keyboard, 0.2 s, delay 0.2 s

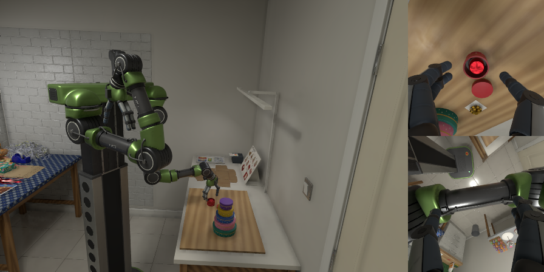R -329 223 938, 0 100 0, 85 0 -52, 126, tips 0 -75 146, 12 74 147, -12 74 147. L 91 866 1542, 1 100 -1, 78 0 63, 87, tips 0 53 145, 12 -51 147, -12 -51 147. Base. Camera 1742, 1 27 96, 100 -4 0

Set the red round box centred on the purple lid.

L> f1 x5 thumb 0 -6 0 index 0 4 0 middle 0 4 0
